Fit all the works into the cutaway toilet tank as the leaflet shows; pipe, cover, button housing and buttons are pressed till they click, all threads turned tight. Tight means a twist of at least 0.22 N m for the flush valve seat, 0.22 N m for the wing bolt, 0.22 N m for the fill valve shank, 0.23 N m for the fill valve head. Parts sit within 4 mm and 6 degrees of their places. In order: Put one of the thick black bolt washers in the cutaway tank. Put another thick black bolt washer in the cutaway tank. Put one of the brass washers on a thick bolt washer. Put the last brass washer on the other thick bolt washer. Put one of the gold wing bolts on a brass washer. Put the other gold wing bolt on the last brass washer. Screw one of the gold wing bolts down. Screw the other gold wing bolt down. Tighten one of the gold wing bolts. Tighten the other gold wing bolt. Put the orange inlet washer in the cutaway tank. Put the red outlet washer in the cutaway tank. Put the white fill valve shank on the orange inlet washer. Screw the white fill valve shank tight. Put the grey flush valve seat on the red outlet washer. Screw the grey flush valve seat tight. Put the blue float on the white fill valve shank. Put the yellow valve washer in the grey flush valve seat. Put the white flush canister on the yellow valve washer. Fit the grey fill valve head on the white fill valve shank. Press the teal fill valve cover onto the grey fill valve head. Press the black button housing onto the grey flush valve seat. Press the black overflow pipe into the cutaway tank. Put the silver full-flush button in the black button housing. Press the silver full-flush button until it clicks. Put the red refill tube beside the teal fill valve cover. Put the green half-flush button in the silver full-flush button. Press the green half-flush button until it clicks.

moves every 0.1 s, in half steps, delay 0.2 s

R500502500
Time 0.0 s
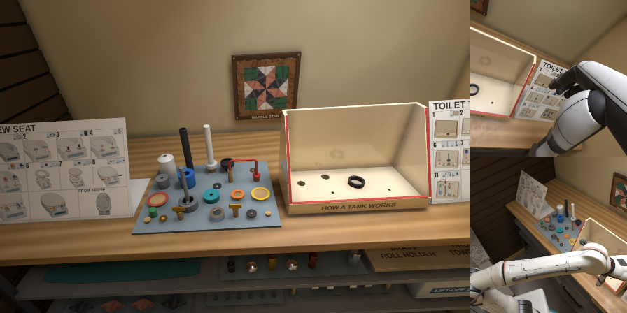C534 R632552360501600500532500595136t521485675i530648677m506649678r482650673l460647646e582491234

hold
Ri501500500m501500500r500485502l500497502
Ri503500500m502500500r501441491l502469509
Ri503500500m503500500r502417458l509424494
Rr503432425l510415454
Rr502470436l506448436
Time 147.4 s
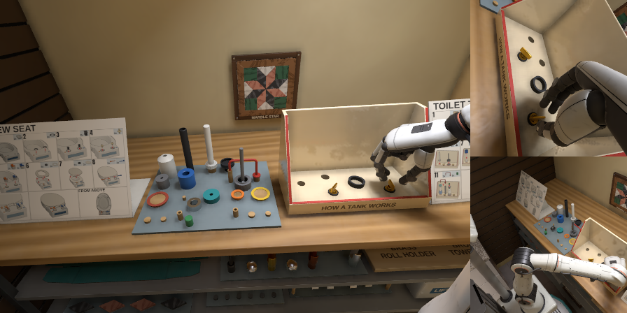C534 R609612388512598515421500562025t521543677i534590678m509589678r485557594l470556584e566524285

R498524498
R498530498
R498528500
R500518500
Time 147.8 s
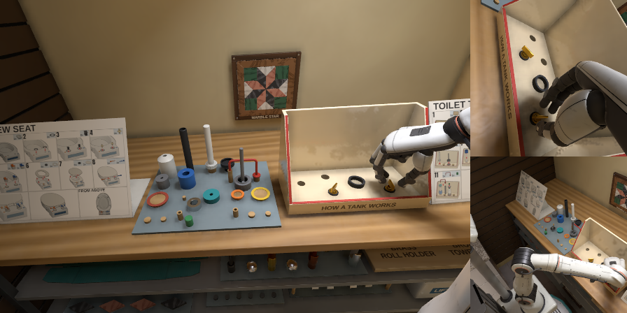C534 R609616388512598515421500562025t521543677i534590678m509589678r485557594l470556584e567524286

hold
hold
Rt500503500i500497500m500497500
Rt500506500i500495500m500495500
Ri500495500m500495500
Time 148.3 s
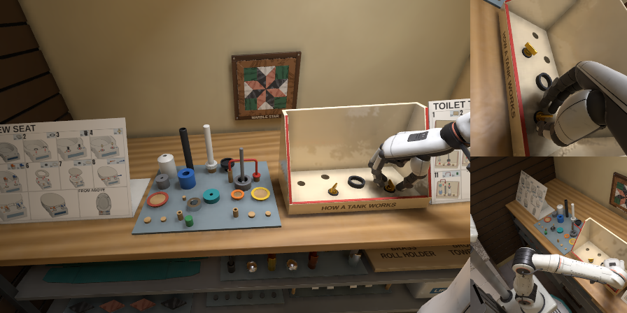C534 R609618388512598516421500562024t521544677i534589678m509589678r485557594l470556584e567525286

Rt500505500i500494500m500495500
Rt500505500i500494500m500500499
Rt500505500i500494500m500500499
Rt500501500i500494500
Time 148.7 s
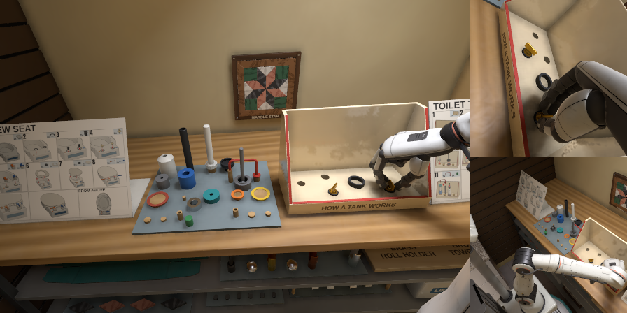C534 R609618388512598516421500562012t521550677i534582678m509585679r485557594l470556584e567525286

Ri500494500
Rt501508498i499497499m500497499r500500499
Rt502521493i498493496m500491496r500501496l501500497
Rt504533487i497488494m499485493r500500496l501501496
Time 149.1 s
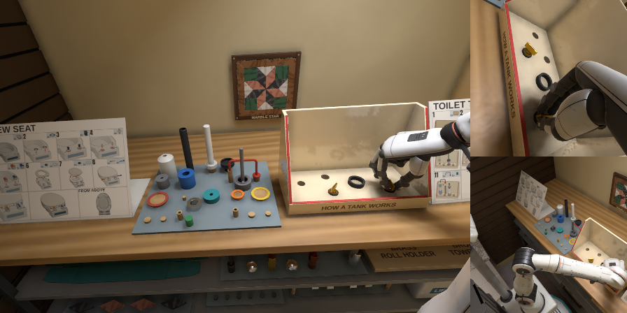C534 R609618388512598516421500562007t521552677i534575678m509586678r485557594l470556584e567525286

R498502500t505536484i497487494m499483492r500500496
Rt505537483i497487494m498482491r500500496l501501496
Rr500501496
Rr500501496l500501497
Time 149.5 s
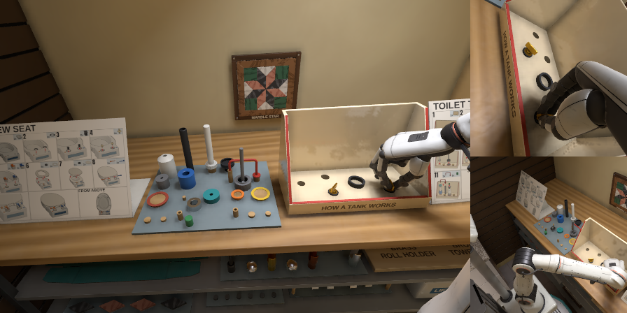C534 R609619388512598516421500561001t520556676i533573676m509584677r486557588l470557580e567525286

Rm500482492r500501496l500501497
hold
R498500500500504500500r500501496l500501497
R496500502500512498500
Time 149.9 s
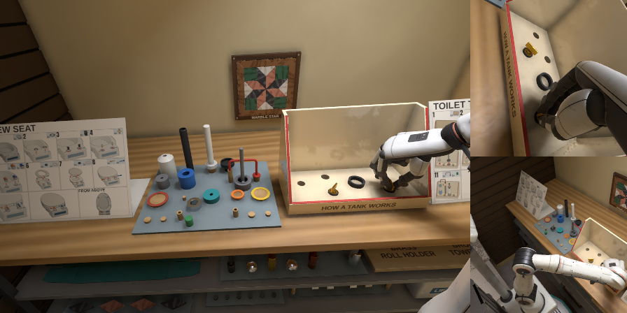C534 R609619388512598516421500561001t520556676i533573676m510583677r486558584l469558575e567525286

R496500502500522498500
R496500502502528498500r499502498l500501498
R496500502502528500500
R496500502500528500500
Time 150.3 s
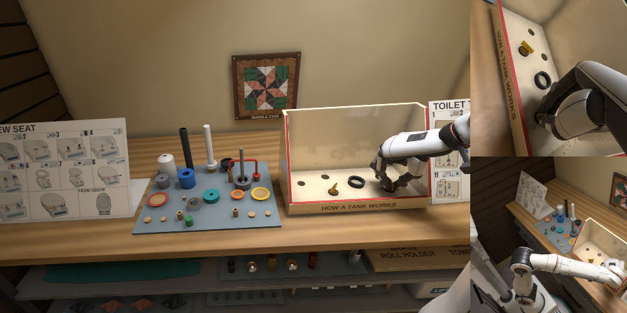C534 R609619388514598514429500571001t520556676i533573676m510583677r486559581l469559573e565524283

R496500502500528500500
R496500502500528498500
R498500502502530498500
R498500504502530500500
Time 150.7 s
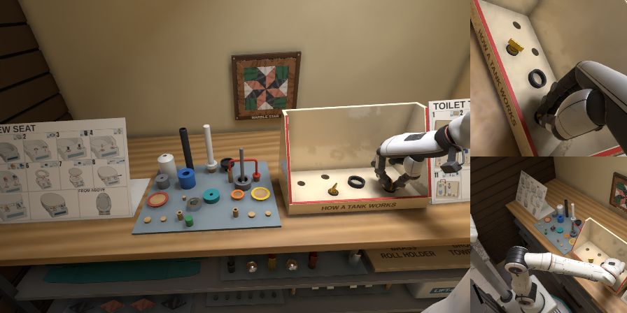C534 R609619388517598511444500583001t519556676i533573676m510584677r485560580l468560572e561523279

R498500504500528500500t508537483i497488495m497481491r500502499
R498500504500528498500
R500500504500530498500
R500500504500530498500
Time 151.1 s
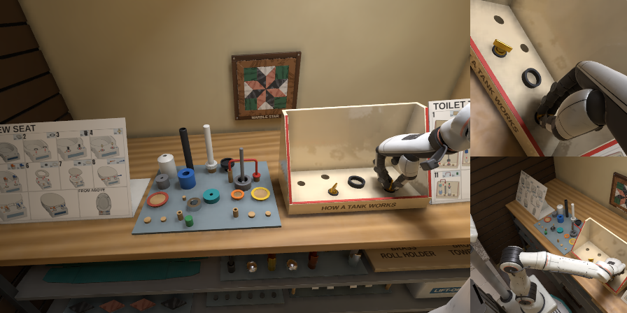C534 R608619388518598507462500593001t519555676i533572676m508584677r486561579l468560572e557522275

R502500504502528498500i498490496
R502500504502522498500
R500502500500496500500
Rt511538483i498493497m499479490
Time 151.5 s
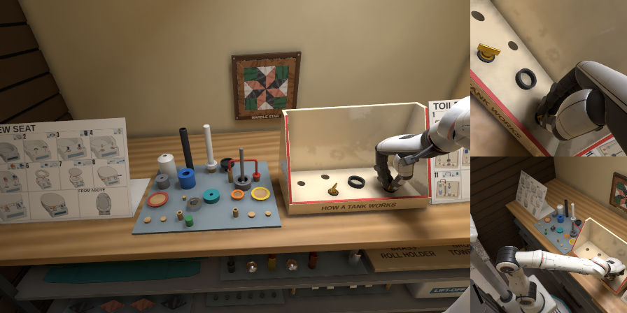C534 R608619388520598504479500598001t517555676i533570676m508585678r486561579l468560572e555522272

hold
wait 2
R500502500500500500500
Rt512538483
hold
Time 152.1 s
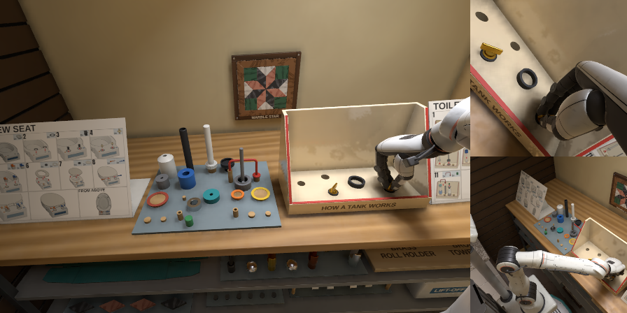C534 R608619388519598505473500596001t517556676i533570676m507585677r486561579l468560572e556522273

hold
R500502500500500500500
hold
hold
Rt513537482m500479489
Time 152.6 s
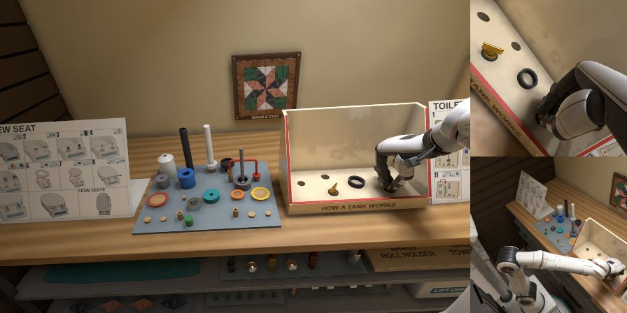C534 R608619388519598506471500596001t518556676i533571676m507585677r486561579l468560572e556522273

Rt512534485m500481491
Rt505516495i499497499m500491497
Rt499500500i500501500m499500500
Rt500499500m499501500
Rt500499500i500502500m499502500
Rt501499500i500503500m500502500r501500500l499500500
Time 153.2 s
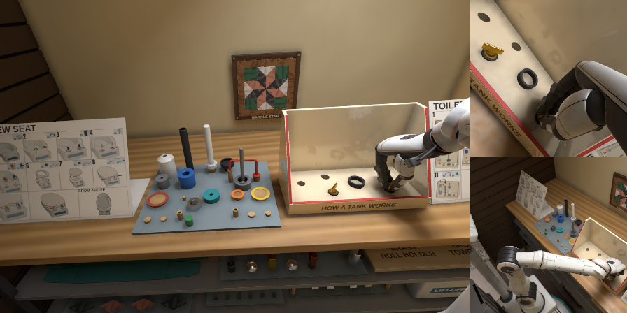C534 R608619388519598506471500596004t517553676i533572676m507586678r486561579l468560572e556522273

Rt501497499i500504500m500503500
Rt503490500i501513501m501508500r501497506l500498505
Rt504491500i501513502r499498505l503496506
Rt503495501m501503500r499497509l502498505
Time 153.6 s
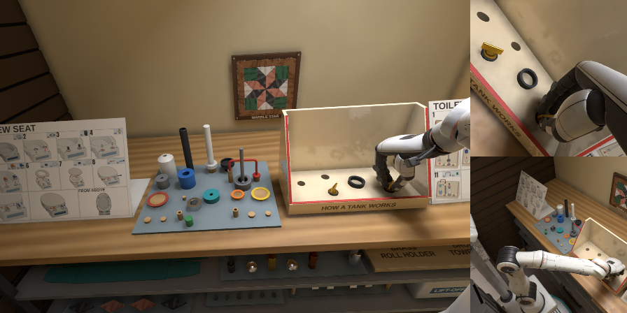C534 R608619388519598506472500596014t518549676i533578676m507591678r487560580l467559573e556522273

Ri500504501m501498500r499499506l501499506
R500486500500502500500m501496500r500500505l501499505
R500466502500504500500i500501500m501496500r500500503l501499505
R486452501498500502500i500501500m500496500r500500503
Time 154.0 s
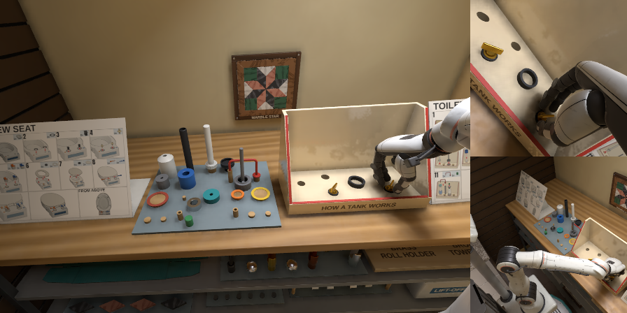C534 R608618388519598505473500596025t521544677i534588678m509593678r486558590l469556581e556522272

R468450501498496504500t500499500i500502500m500498500l500500502
R442452499497492506500r500499502
R418452499495486510500
R402466500495484512500
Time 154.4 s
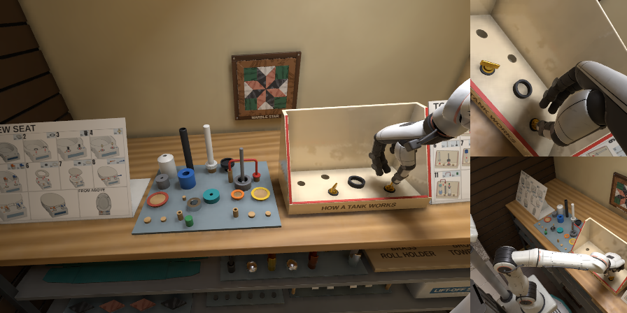C534 R601607388516599505470500596024t521543677i534589678m509589678r486558593l469555584e553522268

R396484501495484514500t501500500
R397510496493484515500
R401534496493484515500
R423548496495488512500
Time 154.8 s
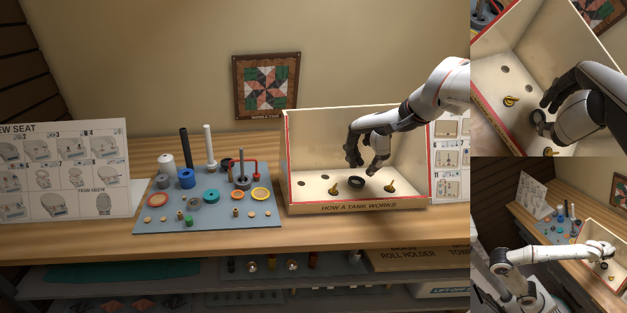C534 R579603388508600502459501591025t521543677i534590678m509589678r486557593l469556584e552523265

R453552496497492510500
R478540496
R492520499500498504500
hold
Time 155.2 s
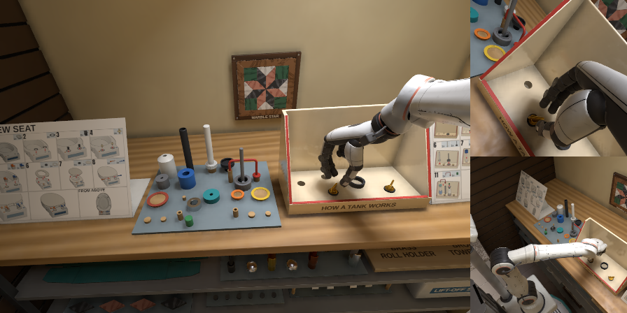C534 R567612387502600499453501588025t521543677i534590678m509589678r486557593l469556584e553522266

hold
hold
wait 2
R500502500
hold
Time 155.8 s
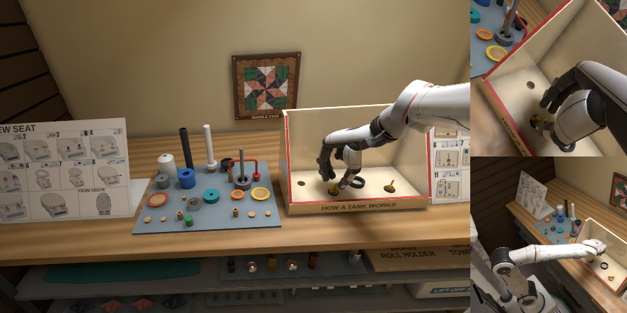C534 R566612387501600500453501588025t521543677i534590678m509589678r486557593l469556584e553522266

hold
R500516500
R498528500
R498532500
R500524500
R500514498
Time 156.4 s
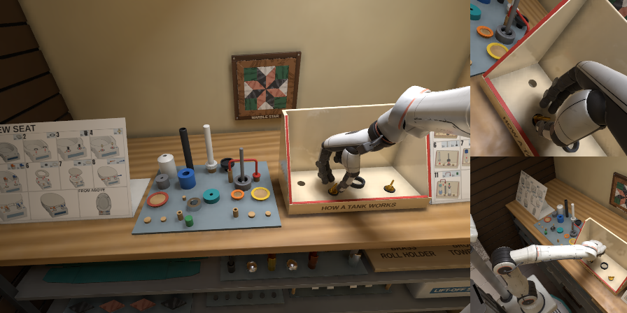C534 R566616387501600499453501588025t521543677i534590678m509589678r486557593l469556584e553522268

hold
R500502500
Rt500503500i500497500m500497500
Rt500506500i500495500m500495500
Ri500495500m500495500
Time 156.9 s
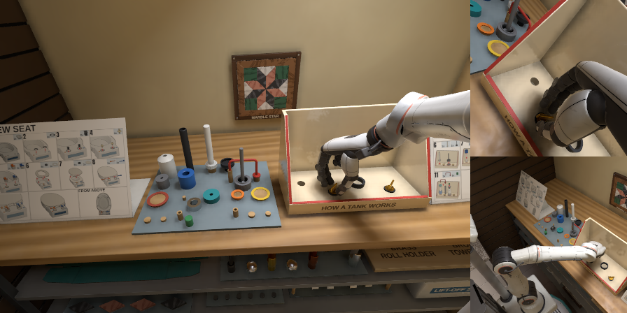C534 R566618387501600500453501588025t521543677i534590678m509589678r486557593l469556584e553522268

Rt500505500i500495500m500495500
Rt500505500i500495500m500495500
Rt500505500i500495500m500495500
Rt500502500i500495500m500498500
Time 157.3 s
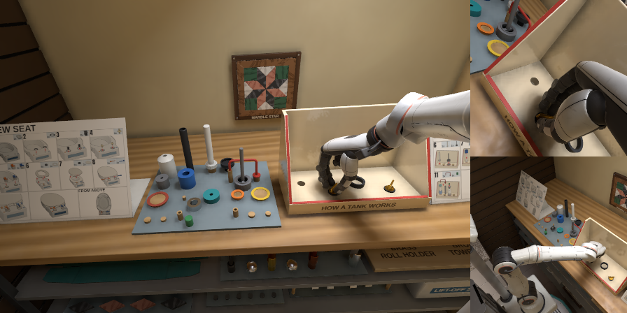C534 R566618387501600500453501588012t522550677i534583678m509583678r486557593l469556584e554522268

Rt500500499i500494500m500500499
Ri500494500m500500499
Rt500509497i499497498m500495498
Rt502524493i497492496m499488496r500501497l501500497
